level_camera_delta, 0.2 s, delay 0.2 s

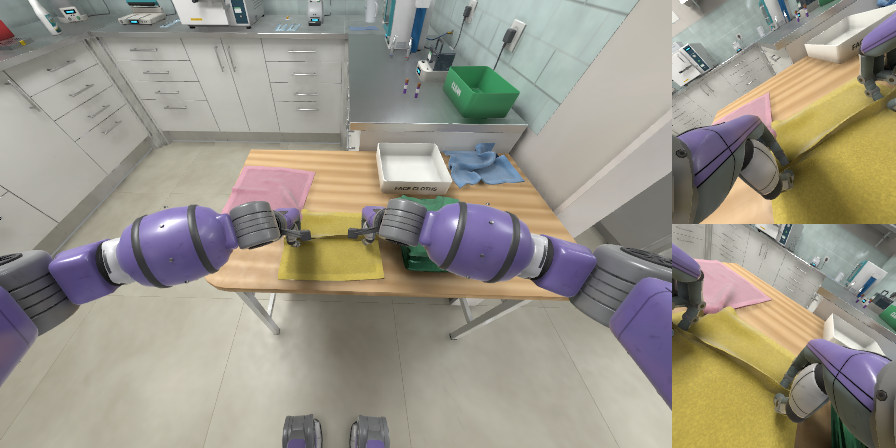R 78 493 343, -9 100 0, -4 0 100, 0, tips 16 37 121, 17 57 121, 7 44 70, -10 40 62. L -103 494 338, 9 100 -1, -3 0 -100, 0, tips 16 -36 121, 17 -58 122, 7 -44 70, -10 -41 62. Base. Head 0 52. Camera 1308, 0 78 62, 100 0 0

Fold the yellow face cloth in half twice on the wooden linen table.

R500503503500500500503t499496502i499503503m500500499r500501498 L500502503500499500505t499504502i499495502m499500498r500500499 B500500500
